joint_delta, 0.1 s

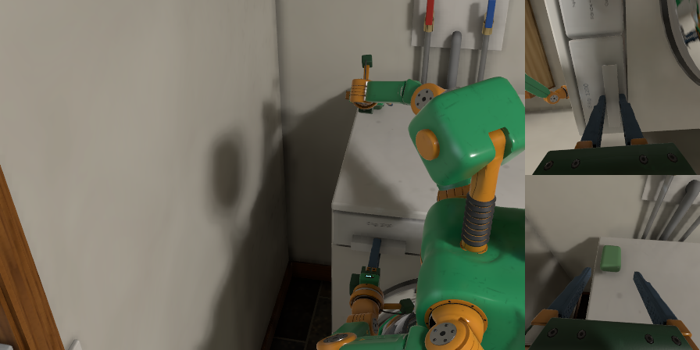R joints -23 126 -17 65 81 -55 -90, 295 -668 902, -2 -82 -58, -100 3 -1, 80. L joints 60 -8 -122 78 -95 -32 -109, 232 -269 755, 0 -100 1, -1 -1 -100, 24. Torso joints 623. Camera 133 900 1827, 23 -77 -59, -97 -25 -6

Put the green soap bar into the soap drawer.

R504505498508498497505500 L507549498555499492483476
